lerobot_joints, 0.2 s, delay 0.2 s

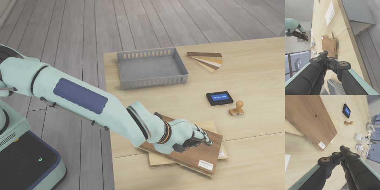R joints 75 24 0 61 21 55 -78, 370 -972 181, 60 -37 -71, 60 -38 71, 0, tips 0 27 171, 15 33 192, -15 30 191. L joints -86 63 -21 81 -58 -6 73, 323 -591 146, 31 -81 -50, -18 46 -87, 0, tips 0 -21 172, 15 -23 191, -15 -24 191. Torso joints 312. Camera -46 -1057 777, 59 41 -70, 57 -82 1
{"right_j1.pos": 74.8, "right_j2.pos": 24.5, "right_j3.pos": -0.2, "right_j4.pos": 60.8, "right_j5.pos": 21.0, "right_j6.pos": 54.8, "right_j7.pos": -77.6, "right_grip.pos": 0, "right_thumb_x.pos": 0.0, "right_thumb_y.pos": 27.2, "right_thumb_z.pos": 171.1, "right_index_x.pos": 15.2, "right_index_y.pos": 32.8, "right_index_z.pos": 191.8, "right_middle_x.pos": -15.2, "right_middle_y.pos": 30.2, "right_middle_z.pos": 191.2, "left_j1.pos": -86.2, "left_j2.pos": 63.2, "left_j3.pos": -20.9, "left_j4.pos": 80.6, "left_j5.pos": -57.7, "left_j6.pos": -6.1, "left_j7.pos": 73.0, "left_grip.pos": 0, "left_thumb_x.pos": 0.0, "left_thumb_y.pos": -21.2, "left_thumb_z.pos": 172.3, "left_index_x.pos": 15.2, "left_index_y.pos": -23.2, "left_index_z.pos": 191.3, "left_middle_x.pos": -15.2, "left_middle_y.pos": -24.1, "left_middle_z.pos": 191.4, "t1.pos": 312.0}

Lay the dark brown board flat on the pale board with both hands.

{"done": true}
